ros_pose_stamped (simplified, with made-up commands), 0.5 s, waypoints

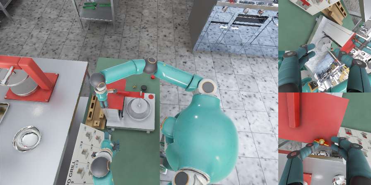R 557 -28 326, 0 0 -100, -50 86 1, 31, tips 0 -24 145, 12 25 146, -12 24 146. L 421 150 335, 14 -63 -77, 63 -54 55, 51, tips 0 34 146, 12 -33 147, -12 -33 147. Base. Camera 273 290 1174, 12 -47 -88, -94 -34 5
right_pose: {position: {x: 0.5566, y: -0.0278, z: 0.3260}, orientation: {x: 0.261, y: -0.965, z: -0.003, w: 0.001}}
right_gripper: {position: 0.0310}
right_thumb: {thumb_x: 0.0000, thumb_y: -0.0236, thumb_z: 0.1447}
right_index: {index_x: 0.0115, index_y: 0.0247, index_z: 0.1464}
right_middle: {middle_x: -0.0115, middle_y: 0.0243, middle_z: 0.1464}
left_pose: {position: {x: 0.4215, y: 0.1501, z: 0.3348}, orientation: {x: 0.876, y: 0.341, z: -0.052, w: 0.337}}
left_gripper: {position: 0.0505}
left_thumb: {thumb_x: 0.0000, thumb_y: 0.0344, thumb_z: 0.1455}
left_index: {index_x: 0.0115, index_y: -0.0334, index_z: 0.1470}
left_middle: {middle_x: -0.0115, middle_y: -0.0329, middle_z: 0.1466}
base: {forward: 0.0000, left: 0.0000, turn_left: 0.000}

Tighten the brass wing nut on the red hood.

right_pose: {position: {x: 0.5313, y: -0.0261, z: 0.3259}, orientation: {x: 0.260, y: -0.965, z: -0.003, w: 0.003}}
right_gripper: {position: 0.0356}
right_thumb: {thumb_x: 0.0000, thumb_y: -0.0278, thumb_z: 0.1453}
right_index: {index_x: 0.0115, index_y: 0.0246, index_z: 0.1465}
right_middle: {middle_x: -0.0115, middle_y: 0.0251, middle_z: 0.1463}
left_pose: {position: {x: 0.4210, y: 0.1500, z: 0.3352}, orientation: {x: 0.876, y: 0.341, z: -0.052, w: 0.336}}
left_gripper: {position: 0.0502}
left_thumb: {thumb_x: 0.0000, thumb_y: 0.0342, thumb_z: 0.1455}
left_index: {index_x: 0.0115, index_y: -0.0340, index_z: 0.1470}
left_middle: {middle_x: -0.0115, middle_y: -0.0326, middle_z: 0.1466}
base: {forward: -0.0002, left: -0.0001, turn_left: 0.000}
